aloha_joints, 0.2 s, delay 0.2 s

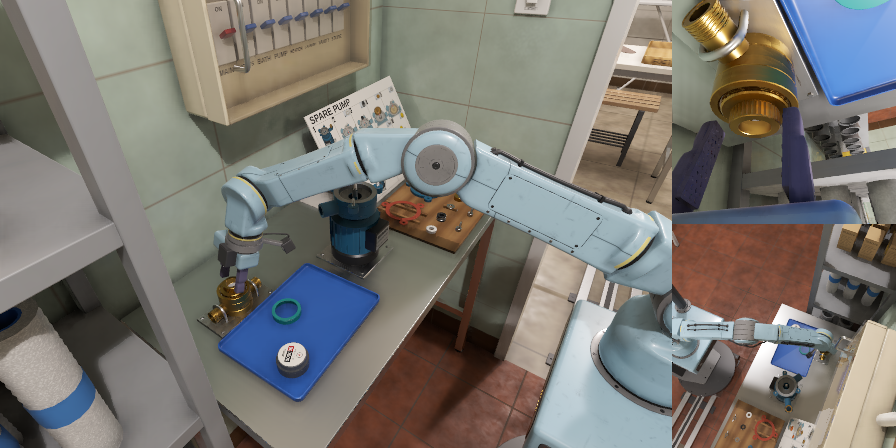R joints -14 64 15 52 -15 65 -78, 725 286 77, 7 30 -95, -98 21 -1, 48. Torso joints 501. Camera 225 606 625, 50 -64 -59, -80 -60 -3
[-0.237, 1.115, 0.259, 0.900, -0.269, 1.132, -1.359, 0.67, 0.501]

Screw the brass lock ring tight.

[-0.198, 1.182, 0.366, 0.768, -0.412, 1.319, -1.662, 0.12, 0.499]
